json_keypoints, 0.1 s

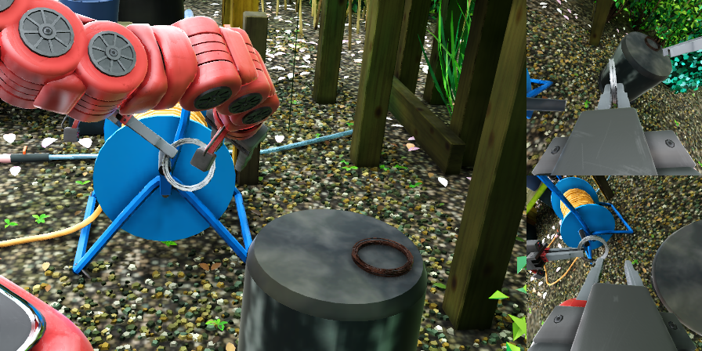R 480 -234 447, 52 48 -71, 14 -86 -48, 38. L 508 -82 396, 33 -77 -54, -65 -61 46, 9. Camera -226 -768 857, 75 49 -45, 57 -82 6
{"right": {"points": [418.5, -291.5, 532.1, 476.3, -208.8, 461.0, 484.6, -258.9, 433.1]}, "left": {"points": [468.3, 10.1, 461.2, 499.1, -90.9, 402.4, 517.9, -73.4, 389.1]}}

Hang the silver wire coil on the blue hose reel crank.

{"right": {"points": [409.6, -299.4, 542.5, 467.2, -216.2, 471.8, 475.6, -266.2, 443.6]}, "left": {"points": [458.0, 30.1, 441.1, 503.3, -57.4, 372.0, 517.6, -43.9, 367.2]}}
